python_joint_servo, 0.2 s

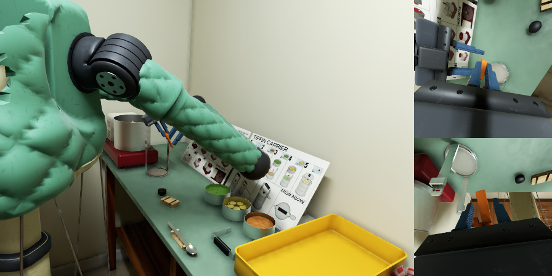R joints 39 42 -43 108 -88 99 88, 657 -172 1039, -34 45 -83, -60 -78 -18, 44. L joints 75 26 -90 119 -125 67 -38, 626 -149 1079, 26 -43 -86, -64 60 -49, 11. Torso joints 850. Base. Camera -616 -657 1442, 93 23 -27, 26 -96 7
right.servo_j([0.688, 0.735, -0.745, 1.884, -1.538, 1.729, 1.527])
right.gripper.move(0.044)
left.servo_j([1.301, 0.448, -1.573, 2.085, -2.173, 1.161, -0.657])
left.gripper.move(0.011)
torso.move(0.850)
base.move(0.000, 0.000, 0.000)

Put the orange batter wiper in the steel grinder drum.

right.servo_j([0.714, 0.746, -0.731, 1.878, -1.509, 1.752, 1.529])
left.gripper.move(0.000)
